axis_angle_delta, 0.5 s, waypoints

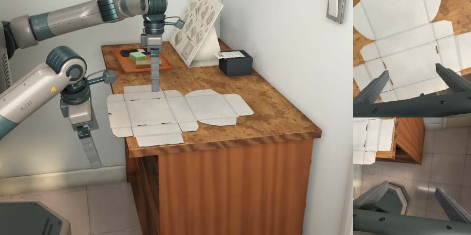R 488 -452 100, 14 33 -93, 13 -94 -31, 128. L 643 -21 115, 0 0 -100, 0 -100 0, 128. Base. Camera 658 -1579 682, 3 91 -41, 100 -4 0

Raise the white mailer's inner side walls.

right position: 7.1 11.9 1.8; rotation: -0.86 0.46 0.20 16.6
left position: 0.0 0.0 0.0; rotation: -0.77 0.64 0.05 0.1
base: 0.0 0.0 0.0
